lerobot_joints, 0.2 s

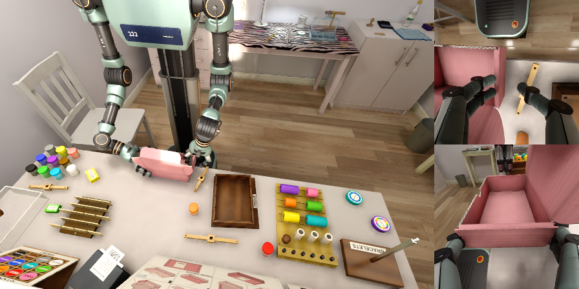R joints -2 -2 67 65 -78 -23, 360 -12 25, 0 90 -44, 100 -1 0, 115, tips 0 -67 146, 12 66 147, -12 65 147. L joints -9 3 106 17 -97 -90, 365 196 72, -1 -24 -97, 4 97 -24, 33, tips 0 26 146, 12 -24 147, -12 -24 146. Torso joints 805. Base. Camera 905 373 817, -66 -10 -74, -16 99 1
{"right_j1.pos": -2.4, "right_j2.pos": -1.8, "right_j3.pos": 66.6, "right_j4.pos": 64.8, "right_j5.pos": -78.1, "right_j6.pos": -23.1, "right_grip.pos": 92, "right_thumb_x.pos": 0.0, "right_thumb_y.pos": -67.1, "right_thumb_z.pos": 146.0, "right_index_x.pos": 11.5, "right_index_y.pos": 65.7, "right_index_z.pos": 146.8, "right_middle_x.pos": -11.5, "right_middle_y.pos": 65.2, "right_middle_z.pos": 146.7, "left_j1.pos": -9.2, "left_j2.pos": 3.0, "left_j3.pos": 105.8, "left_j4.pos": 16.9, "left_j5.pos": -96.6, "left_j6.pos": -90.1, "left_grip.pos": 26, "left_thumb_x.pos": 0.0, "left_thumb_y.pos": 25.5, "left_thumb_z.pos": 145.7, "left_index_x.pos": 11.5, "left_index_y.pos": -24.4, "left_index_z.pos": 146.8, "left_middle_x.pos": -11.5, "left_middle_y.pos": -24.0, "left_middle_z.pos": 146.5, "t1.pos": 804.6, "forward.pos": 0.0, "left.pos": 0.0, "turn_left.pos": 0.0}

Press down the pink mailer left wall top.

{"right_j1.pos": -2.4, "right_j2.pos": -1.8, "right_j3.pos": 66.6, "right_j4.pos": 64.6, "right_j5.pos": -78.1, "right_j6.pos": -23.1, "right_grip.pos": 80, "right_thumb_x.pos": 0.0, "right_thumb_y.pos": -43.3, "right_thumb_z.pos": 149.5, "right_index_x.pos": 11.5, "right_index_y.pos": 47.3, "right_index_z.pos": 150.0, "right_middle_x.pos": -11.5, "right_middle_y.pos": 42.6, "right_middle_z.pos": 149.1, "left_j1.pos": -9.3, "left_j2.pos": 3.1, "left_j3.pos": 105.4, "left_j4.pos": 17.1, "left_j5.pos": -96.1, "left_j6.pos": -89.9, "left_grip.pos": 26, "left_thumb_x.pos": 0.0, "left_thumb_y.pos": 25.9, "left_thumb_z.pos": 145.5, "left_index_x.pos": 11.5, "left_index_y.pos": -24.5, "left_index_z.pos": 146.5, "left_middle_x.pos": -11.5, "left_middle_y.pos": -23.7, "left_middle_z.pos": 146.4, "t1.pos": 804.5, "forward.pos": 0.0, "left.pos": 0.0, "turn_left.pos": 0.0}
